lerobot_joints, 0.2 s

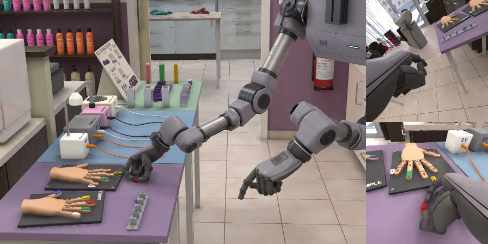R joints 29 1 50 -30 -47 99, 663 -339 -1, 45 24 -86, 29 -95 -11, 10, tips 15 27 108, 22 61 109, 5 44 67, -12 41 59, -27 38 54. L joints 22 1 94 22 -79 -20, 597 211 124, 5 -12 -99, -91 41 -9, 0, tips 27 -83 88, 26 -110 121, 5 -41 64, -11 -37 59, -27 -37 55. Torso joints 498. Base. Camera 1509 1147 739, -55 -78 -30, -81 58 -2
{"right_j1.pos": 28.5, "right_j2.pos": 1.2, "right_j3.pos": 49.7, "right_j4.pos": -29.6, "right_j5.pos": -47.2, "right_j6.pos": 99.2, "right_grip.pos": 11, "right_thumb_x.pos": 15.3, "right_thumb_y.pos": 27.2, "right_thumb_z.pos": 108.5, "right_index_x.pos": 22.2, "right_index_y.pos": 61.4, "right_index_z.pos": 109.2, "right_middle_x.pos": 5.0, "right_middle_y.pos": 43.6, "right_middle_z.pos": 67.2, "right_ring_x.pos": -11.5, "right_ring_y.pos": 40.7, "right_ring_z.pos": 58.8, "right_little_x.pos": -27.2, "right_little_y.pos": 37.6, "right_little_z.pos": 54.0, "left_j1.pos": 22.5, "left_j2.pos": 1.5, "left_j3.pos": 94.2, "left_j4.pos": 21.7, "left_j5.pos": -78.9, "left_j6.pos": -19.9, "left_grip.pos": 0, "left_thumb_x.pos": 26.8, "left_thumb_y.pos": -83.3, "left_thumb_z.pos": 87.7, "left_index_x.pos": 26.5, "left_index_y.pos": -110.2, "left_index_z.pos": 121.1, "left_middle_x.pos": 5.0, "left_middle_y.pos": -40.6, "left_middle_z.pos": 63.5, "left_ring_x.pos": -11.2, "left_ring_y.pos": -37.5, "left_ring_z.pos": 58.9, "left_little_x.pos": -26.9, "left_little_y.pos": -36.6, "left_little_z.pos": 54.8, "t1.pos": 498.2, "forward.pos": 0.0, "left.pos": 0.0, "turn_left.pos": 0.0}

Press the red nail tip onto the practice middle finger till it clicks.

{"right_j1.pos": 28.4, "right_j2.pos": 1.2, "right_j3.pos": 50.7, "right_j4.pos": -29.3, "right_j5.pos": -47.9, "right_j6.pos": 98.6, "right_grip.pos": 0, "right_thumb_x.pos": 16.1, "right_thumb_y.pos": 31.7, "right_thumb_z.pos": 107.0, "right_index_x.pos": 22.2, "right_index_y.pos": 57.0, "right_index_z.pos": 107.3, "right_middle_x.pos": 5.0, "right_middle_y.pos": 43.6, "right_middle_z.pos": 65.2, "right_ring_x.pos": -11.5, "right_ring_y.pos": 41.6, "right_ring_z.pos": 58.0, "right_little_x.pos": -27.1, "right_little_y.pos": 38.1, "right_little_z.pos": 53.2, "left_j1.pos": 22.5, "left_j2.pos": 1.5, "left_j3.pos": 94.2, "left_j4.pos": 21.7, "left_j5.pos": -78.9, "left_j6.pos": -19.9, "left_grip.pos": 0, "left_thumb_x.pos": 26.9, "left_thumb_y.pos": -83.1, "left_thumb_z.pos": 87.6, "left_index_x.pos": 26.6, "left_index_y.pos": -110.7, "left_index_z.pos": 121.3, "left_middle_x.pos": 5.0, "left_middle_y.pos": -40.0, "left_middle_z.pos": 64.0, "left_ring_x.pos": -11.1, "left_ring_y.pos": -37.5, "left_ring_z.pos": 58.8, "left_little_x.pos": -26.7, "left_little_y.pos": -36.6, "left_little_z.pos": 54.8, "t1.pos": 498.3, "forward.pos": 0.1, "left.pos": 0.0, "turn_left.pos": 0.0}
